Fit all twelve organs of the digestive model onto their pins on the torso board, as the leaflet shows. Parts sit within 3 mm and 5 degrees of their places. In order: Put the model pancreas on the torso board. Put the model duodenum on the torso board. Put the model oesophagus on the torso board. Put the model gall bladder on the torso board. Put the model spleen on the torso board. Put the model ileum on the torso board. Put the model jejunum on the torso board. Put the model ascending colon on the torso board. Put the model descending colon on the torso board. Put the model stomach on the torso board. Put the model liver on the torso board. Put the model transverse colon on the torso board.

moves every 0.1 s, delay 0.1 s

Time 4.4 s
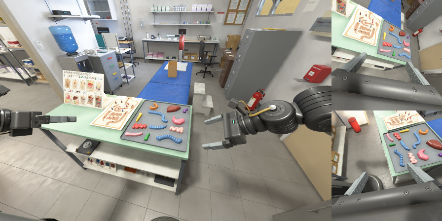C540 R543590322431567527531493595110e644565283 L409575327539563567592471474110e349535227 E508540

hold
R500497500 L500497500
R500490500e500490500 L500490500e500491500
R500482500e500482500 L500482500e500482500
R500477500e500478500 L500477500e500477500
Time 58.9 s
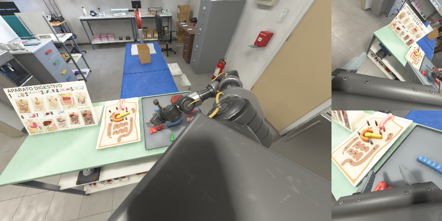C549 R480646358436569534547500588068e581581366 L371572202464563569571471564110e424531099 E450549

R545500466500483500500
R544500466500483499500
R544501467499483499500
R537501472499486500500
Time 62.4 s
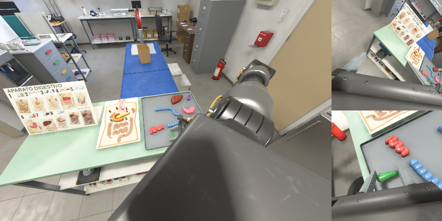C549 R510654336428570506508500600058e600565358 L371572202464563569571471564110e424531099 E450549

R462477515499504500500
R453490520500504500500
R449498522500504500500
R450499522500504500500e468532513
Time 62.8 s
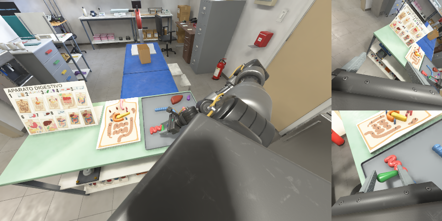C549 R494646342429570509514501599058e597567361 L371572202464563569571471564110e424531099 E450549

R449499521500505500500e462529516
R449499521500505500500
R449500520500505499500
R449500521500504499500
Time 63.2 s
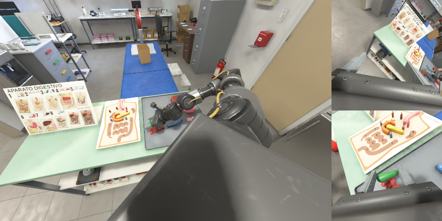C549 R472646351429569514520501598058e582579367 L371572202464563569571471564110e424531099 E450549

R450500521501504500500
R451499521501505500500
R450499520500505500500
R449499520500505500500
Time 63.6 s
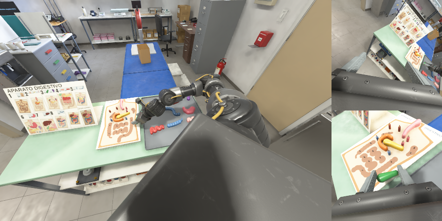C549 R451645360431570519527500596058e562588370 L371572202464563569571471564110e424531099 E450549

R449500521500505500500
R450500521500505500500e451504500
R450500521500504500500
R450499521501504500500
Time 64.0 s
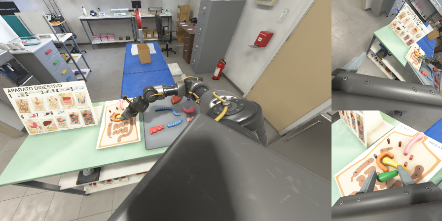C549 R429646369432570523533501594058e541592371 L371572202464563569571471564110e424531099 E450549

R451499520501505500500
R452500519500505500500
R461504516500504500500
R472508512
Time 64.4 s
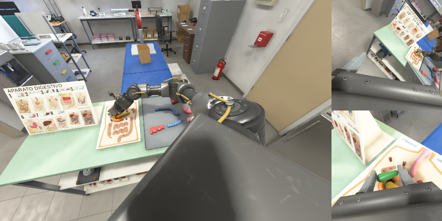C549 R409646377434570527539501592058e520592368 L371572202464563569571471564110e424531099 E450549

R487511507
R496512503501501500500
R501508501
R501503500
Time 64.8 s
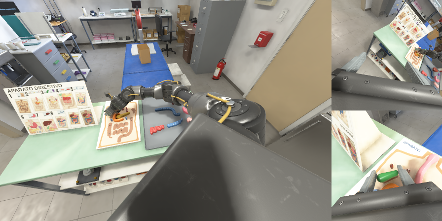C549 R403650380435570529541500591058e512593365 L371572202464563569571471564110e424531099 E450549

hold
hold
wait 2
R501502500
R500505500500501501500
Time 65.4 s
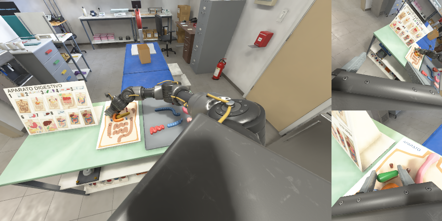C549 R403650380435570529541500591058e512594365 L371572202464563569571471564110e424531099 E450549

R500506500
R500506500
R500506500
R500506500
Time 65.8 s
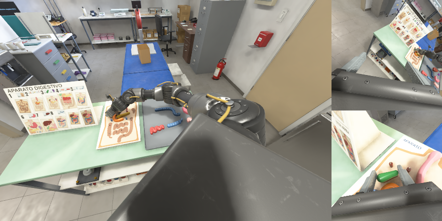C549 R403653380435569530542500591058e513595364 L371572202464563569571471564110e424531099 E450549

R500505500
R500505500
R500506499
R500506499
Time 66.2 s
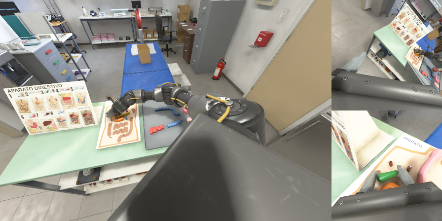C549 R403655380435569530542500591058e512596364 L371572202464563569571471564110e424531099 E450549

R500504500
hold
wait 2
R500500500500500500500
hold
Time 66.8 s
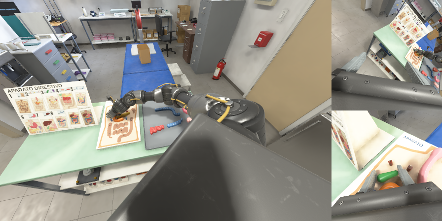C549 R403656380434569530542500591058e512597364 L371572202464563569571471564110e424531099 E450549

hold
hold
R500500500500500500510
R500500500500500500505
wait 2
